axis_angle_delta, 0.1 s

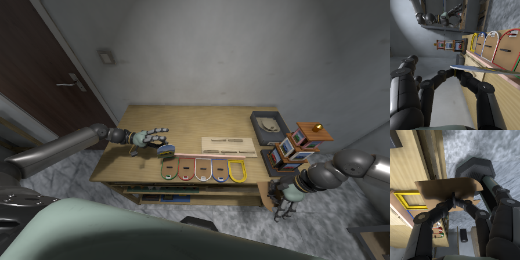R 335 -286 123, -6 23 -97, -97 -23 1, 0, tips 0 -11 143, 23 78 145, 0 7 146, -23 87 142. L 447 231 212, 9 -99 -13, -2 13 -99, 0, tips 0 9 144, 23 -78 145, 0 -7 146, -23 -77 145. Base. Head 11 50. Camera 125 20 741, 63 12 -77, 20 -98 0

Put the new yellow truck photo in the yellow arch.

right position: 0.2 -0.2 -0.1; rotation: 0.87 0.50 0.03 0.2; thumb: 0.0 1.2 -0.6; index: 0.0 0.0 0.0; middle: 0.0 -2.0 -1.1; ring: 0.0 0.2 -0.1
left position: 0.2 -0.2 -0.1; rotation: 0.83 0.46 -0.32 0.1; gripper: 0.0; thumb: 0.0 -0.6 -0.3; index: 0.0 0.0 0.0; middle: 0.0 1.2 -0.6; ring: 0.0 -0.1 0.0
base: 0.1 -0.1 0.0
